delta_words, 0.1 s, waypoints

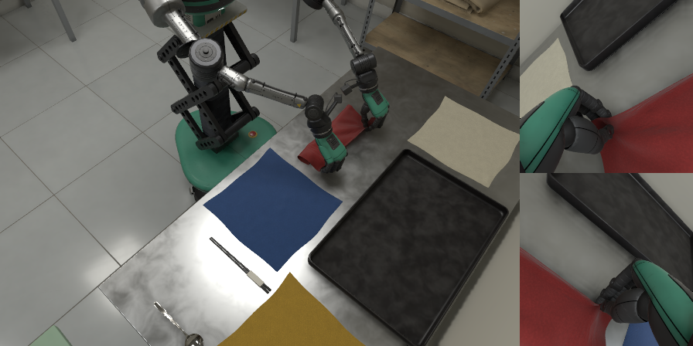R 218 1017 747, -10 99 9, 73 14 -67, 0, tips 11 45 124, 20 48 125, 3 54 127, -13 50 122, -28 51 109. L 359 1018 908, -11 99 8, -72 -14 68, 0, tips 16 -47 121, 21 -58 126, 4 -54 124, -13 -53 122, -28 -55 109. Base. Camera 1042, 0 82 57, 100 0 0

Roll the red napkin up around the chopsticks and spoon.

R right 7 near 8 tipnear 4 tipright 4 open 5t505492502i502509501m500502499r500506500l501506500 L right 7 near 6 tipnear 3 tipright 4 open 15t499516504i500497500m500493502r500493500l500493500 B500500500
